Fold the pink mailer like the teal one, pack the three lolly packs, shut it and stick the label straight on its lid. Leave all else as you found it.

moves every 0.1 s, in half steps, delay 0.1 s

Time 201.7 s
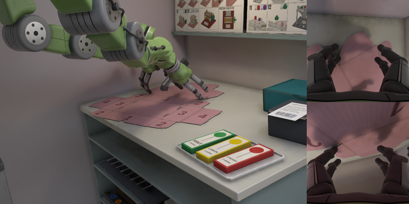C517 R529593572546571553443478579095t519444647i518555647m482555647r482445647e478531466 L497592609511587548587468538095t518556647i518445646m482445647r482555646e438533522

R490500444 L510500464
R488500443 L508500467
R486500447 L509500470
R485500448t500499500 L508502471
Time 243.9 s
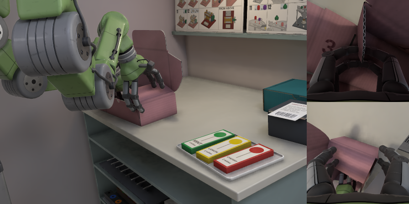C517 R488581519522595523441532426104t518440647i518560647m482561646r482439647e464544432 L469601562525594525587491451000t519509631i518495632m482497627r482508627e405550487

R494518523483496515500m500496501r500501500
R496526519480498518500
R499532512483500515500m500495501
R501538506485500511500m500494501
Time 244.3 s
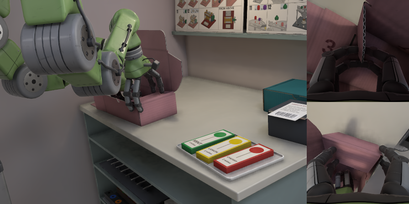C517 R487585522511599512440516422105t518439646i518560646m482561646r482440647e467540441 L469601562525594525587490451000t519509631i518495632m482497627r482508627e405550487

R502542504486502510500
R503540499490500508500
R499528487494488501500m500494502
R496518478498472496500t501502501
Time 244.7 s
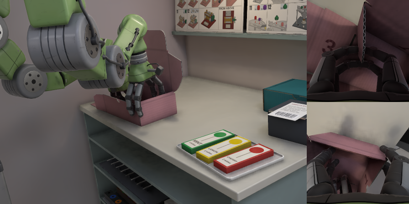C517 R487591521507600505443508419107t518438646i518561646m482559647r482440647e468540444 L469601562525594525587490451000t519509631i518495632m482497627r482508627e405550487

R500510476499466494500
R504506476498464496500t501505501m500501500
R508504481498464496500t500507501m500504499
R510506485499464494500t500508501i500497500m500501499r500503500
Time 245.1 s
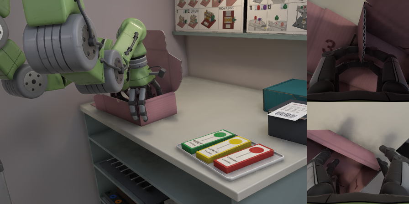C517 R488591517509599506463509407109t519435646i518560646m482556648r482440647e467541439 L469601562525594525587490451000t519509631i518495632m482497627r482508627e405550487

R510506490500472493500t499504500i500494500m500498499r500505500
R506506495500480490500m500496499r500505500
R506506499500484490500i500494500m500496500r500505500
R506504502501484491500t500503501i500494500m500495500r500505500
